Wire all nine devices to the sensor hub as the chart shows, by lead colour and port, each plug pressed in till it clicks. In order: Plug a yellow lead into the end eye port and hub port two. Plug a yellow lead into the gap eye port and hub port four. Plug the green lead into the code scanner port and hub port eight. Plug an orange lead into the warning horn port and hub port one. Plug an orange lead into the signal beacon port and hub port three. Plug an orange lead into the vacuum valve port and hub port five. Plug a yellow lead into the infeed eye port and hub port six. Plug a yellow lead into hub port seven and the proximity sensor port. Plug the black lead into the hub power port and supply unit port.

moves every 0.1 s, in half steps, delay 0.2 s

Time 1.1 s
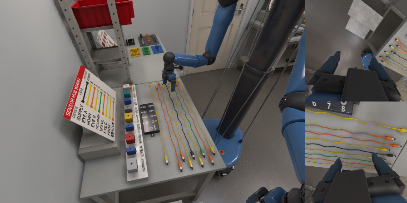C546 R514676454500600500452500587094e586638483 L567640261500600500452500587094e609597328

hold
B502501497
B507503488
L498500500 B513505476
B520507466
B525508458
B528509452
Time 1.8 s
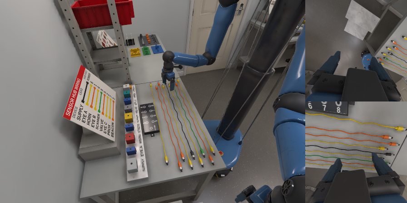C546 R513675458500600500456500590094e585638483 L556640262499600500456500590094e602597327

B530510448
B530510448
B528509451
B525509456
B521508464
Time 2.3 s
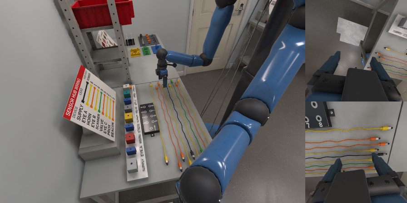C546 R503676469500600500474500597094e580638481 L509641269500600500474500597094e569597324

B515505474
B508502485
hold
hold
R506496501
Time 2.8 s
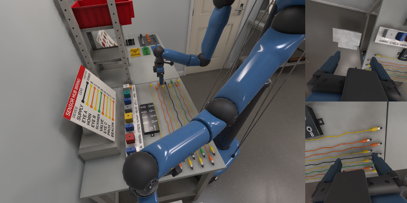C546 R499676477500600500484500599094e577638480 L484641277501600500484500599094e547597326

hold
hold
hold
hold
hold
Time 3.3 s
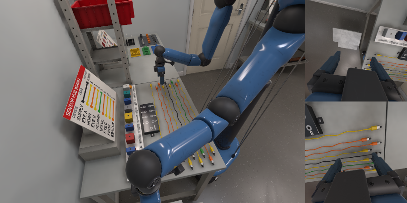C546 R500676477500600500484500599094e577638480 L485640278500600500484500599094e547597326

hold
R500498504500500500496 L507502509500500500496
R497500506500498500490 L507508515500504500490
R491500509500490502500 L506512524498510502500
R487500511501482506481 L509514531498518504481
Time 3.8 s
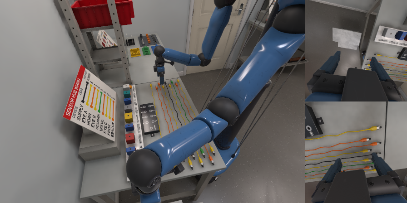C546 R500676478500600500484500599094e577638480 L486641279500600500484500599094e547598327

R485500515503476508500 L514516541497526506500
R486500521505472508491 L518516547493530507486
R484502524507470509500 L521516550488532505500
R484502522511468509492 L521518552486534503492
R482504522515470507500 L519520553484532501500
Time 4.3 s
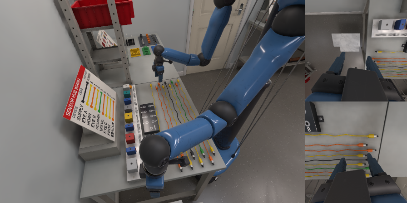C546 R496676482494600502464496593066e577638481 L489645289495600496506505600066e553610335

R482504522516470505493 L517520551482532500493
R482504520518472504500 L516522549480530496500
R482504518522474502493 L516522547479528494493
R484506518524474500500 L516524545477528492500
R486506519524476498493 L516528543477526490493
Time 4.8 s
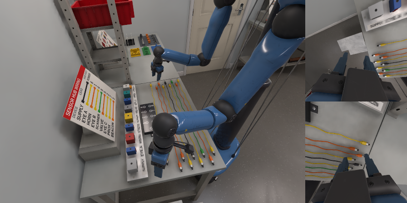C546 R491677488487598514439481577045e577638481 L494651303492598480536521591045e563624349

R486508517526476496500 L514530541477524486500
R485508515526478494494 L514532539476524484494
R487508513525480492500 L511534535476522484500
R489510513527480490497 L511536533476522482497
R489512513527480488500 L511538531478522480500
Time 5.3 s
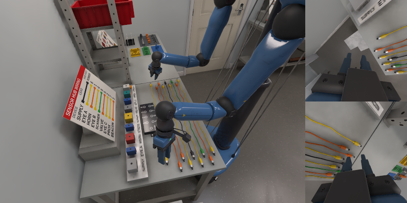C546 R487679492485593534423468555031e574638479 L498659315496592460560534572031e571631361

R489510513527480486500 L511540529478520480500
R491512509527480486500 L508540525478520480500
R491514509525480486500 L506542524480520478500
R491514509525480484500 L506542524482520478500
R493514509524482482500 L506542522482522478500
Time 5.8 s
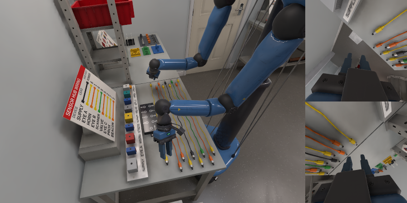C546 R484683496488583554410468530028e570637477 L501670323503581442579534551028e577634369

R493516507524480482500 L506544520482522476500
R492516505522480482500 L506544520482522476500
R492518505522478482500 L504542518484524477500
R492520505522478482500 L503544516486524477500
R494520505520478482500 L503542512486522477500
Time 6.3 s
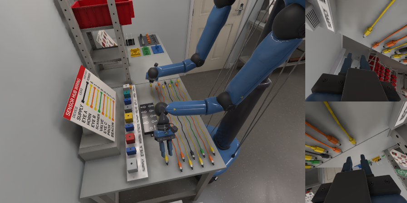C546 R481687498490570570402480505028e565636475 L502682329506568427594520527028e578634373

R494520503518478482500 L501538510488522479500
R496520500515482487500 L501532508490520483500
R498516500511486489500 L501526506493516487500
R498514500507490493500 L498520504497510492500
R500514500 L500514502500504496500
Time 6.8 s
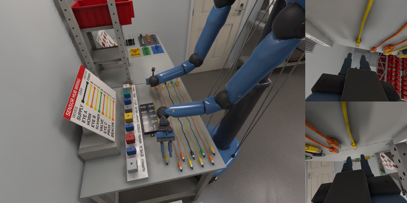C546 R480693498485559579401497484028e562635473 L502693331503558419600503506028e577634375

L500508500
R500502500500500500500
hold
hold
R498510502500506498500 L498510500
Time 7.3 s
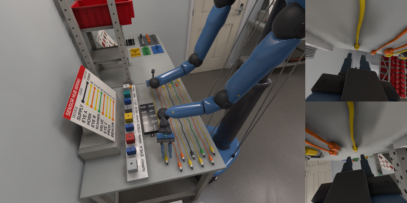C546 R480696499484557580402500481028e561634472 L502695332502557418600500503028e576634376

R496522504500510498500 L494522501
R494526503 L496528500
R498526500 L498528500
R502520500 L500520502
R500512500 L502512502
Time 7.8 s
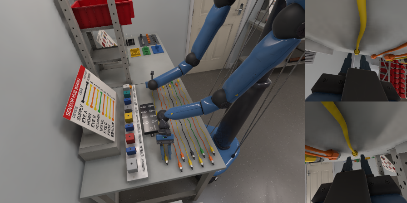C546 R479700499488557581401501485028e556632471 L501700332502557418600500503028e573633376

R500506500 L502506500
hold
L500502500500500500500
R502500500500502500472 L500502500500500500472
hold
hold
